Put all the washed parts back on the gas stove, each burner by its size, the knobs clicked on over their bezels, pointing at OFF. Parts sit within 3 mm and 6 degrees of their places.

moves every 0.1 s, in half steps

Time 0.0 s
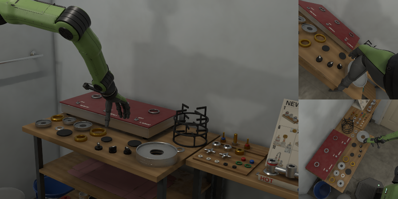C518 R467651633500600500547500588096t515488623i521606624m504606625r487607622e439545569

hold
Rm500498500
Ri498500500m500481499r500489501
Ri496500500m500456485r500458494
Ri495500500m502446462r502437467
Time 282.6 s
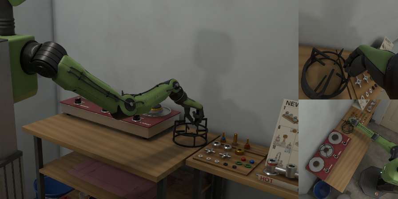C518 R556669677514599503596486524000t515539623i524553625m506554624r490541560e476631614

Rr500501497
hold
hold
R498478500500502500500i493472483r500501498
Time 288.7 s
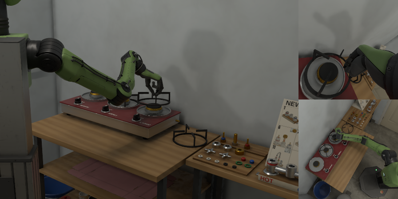C518 R510648722514599502598486511000t515539623i523553625m506553624r490543556e469626647

R500516502
R500534504500496502500
R501552506500494502500
R500556504502494500500
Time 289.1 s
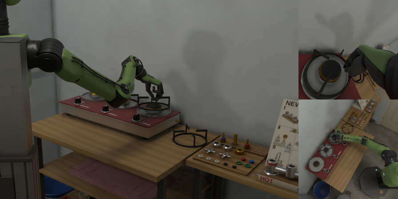C518 R510654723513599501598487513000t515539623i523553625m506553624r490543556e468628647

R500548498502496500500
R500532496t505540476i495476486m499481488
R500516498t501515495i498492497m500493497
Rt500499500i500501500m500501500
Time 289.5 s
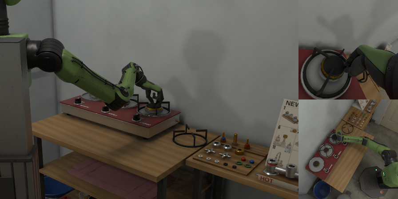C518 R511662722513599502598486515001t515538623i523553625m506553625r490543556e467630644

R498500500t500499500i500502500m500502500
R498502500t500498499i500503499m500503499
Rt500497499i500504499m500503499
Rt500491500i500510500m500510500r500498504
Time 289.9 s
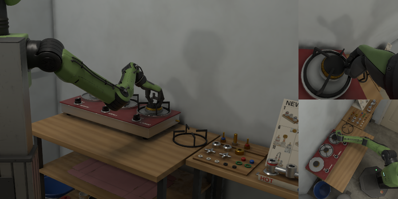C518 R510662722513599503598486515007t515535623i523557624m506557624r490543556e467630644

Rt500493501i501508501m500508501r500497506
Rr500498508
hold
Rt501500501m500501500r500500504
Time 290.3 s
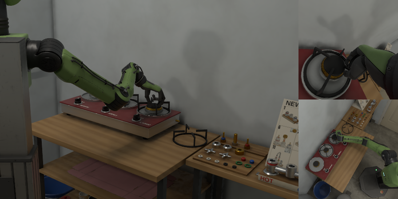C518 R510662722513599503598487515022t515528624i524565625m506565625r490540564e467631644

hold
hold
R500486500
R500472500500502500500
R500462500500504500500
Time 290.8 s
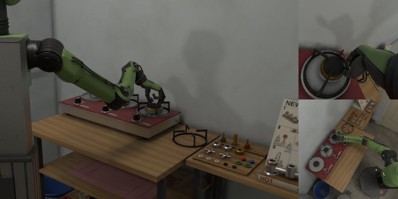C518 R511660722514599502598486514022t515529624i524565625m506565625r490540566e468630645

R500460500500504500500
R500472500
R500490500500502500500
hold
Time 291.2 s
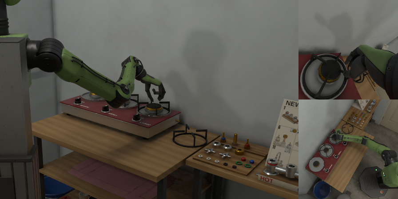C518 R511654722514599502598486512022t515529624i524565625m506565625r490540566e468628646

hold
hold
R498498500 B500500496
B500500483
R500500498 B500500464
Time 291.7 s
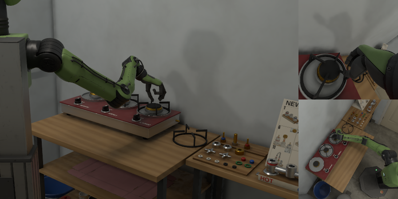C518 R511654721514599502598486511022t515529624i524565625m506565625r490540566e469628645

B500500447
R504500496 B500500437
B500500433
B500500435
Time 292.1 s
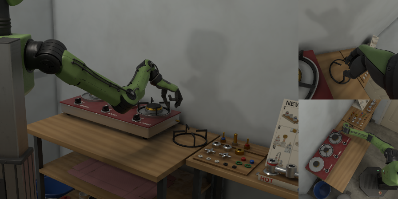C518 R533654693514599499599486493022t515529624i524565625m506565625r490540566e477628626

B500500443
B500500457
B500500475
R498500502
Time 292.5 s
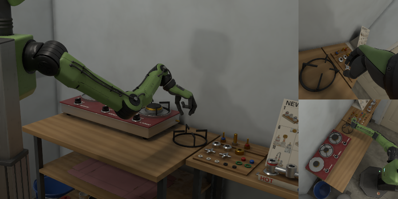C518 R545654671514599498597486481022t515529624i524565625m506565625r490540566e481628612

R496498504
hold
hold
hold
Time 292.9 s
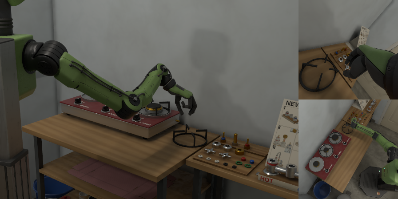C518 R545654671514599498597486481022t515529624i524565625m506565625r490540566e481628612

R511508507500494500500
R520518518500488500500
R531538525500482500500
R535554527498476500500
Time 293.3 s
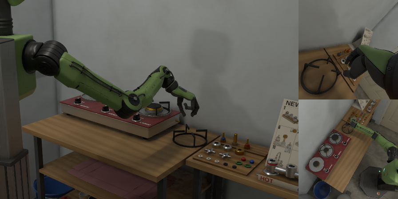C518 R548658674514599499598486488022t515529624i524565625m506565625r490540566e480628614

R528566521500478500500
R517566514500482498500
R507554505500488498500
R502536502500492498500
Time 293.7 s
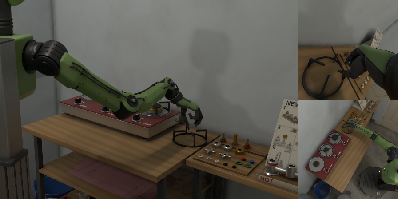C518 R553671677514599500599486501022t515529624i524565625m506565625r490540566e478630616

R500518500
R500506500
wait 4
R500500500500500500500
hold
hold
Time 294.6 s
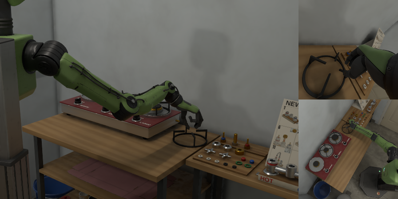C518 R553673677514599500599486503022t515529624i524565625m506565625r490540566e478631615

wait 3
R500500500
hold
hold
R504518500500498500500
R508536501500494500500
R506544501500492500500
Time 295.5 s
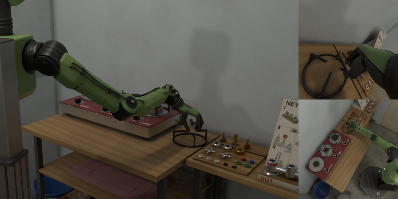C518 R554678677514599501599486506022t515529624i524565625m506565625r490540566e477631616

R502536502500492500500t500504500i500496500m500496500
R500522500t500505500i500495500
R500510498t500505500i500495500m500495500
R498502500t500505500i500495500m500495500
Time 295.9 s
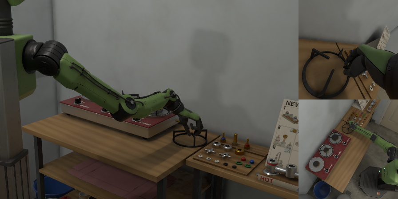C518 R554682677513599501599486509012t515534625i524560625m506561625r490540566e476632616

Rt500505500i500495500m500495500
Rt500505500i500495500m500495500
Rt499505500i500494500m500495500
Rt500501500i500498500m500499500
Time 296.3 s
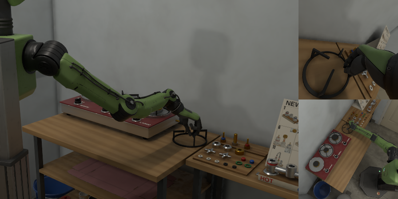C518 R554682677513599501599486509003t515537625i524555626m506556626r490540566e476632616

Rt502523490i497489495m499490494r500500499
Rt506543473i494479488m499480487r500500497
Rt510553457i493472482m498474481
Rt510551459r500500497
R500498500i492471483m498472481r500500497
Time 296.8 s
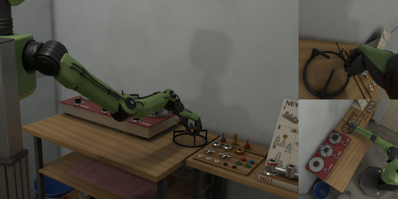C518 R554683677513599501599487509000t515541623i524554625m506556625r490540562e476632616

Rt510550460i492470482
Rr500500497
hold
Ri492470482r500501497
R498488500
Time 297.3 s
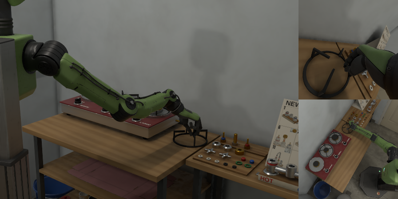C518 R554683677513599501599486509000t515541623i524554625m507555625r490541558e476632616

R498470502500504500500
R498452502500508500500r500501499
R496442502500510500500
R494432499500512500500
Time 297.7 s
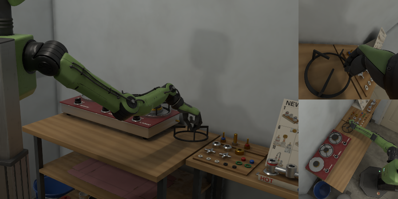C518 R554675677514599500599486504000t515541623i524555625m507555625r490542556e478631616

R493422495500516500500
R494412482500522500500
R493406467500528500500
R490408455500534500500
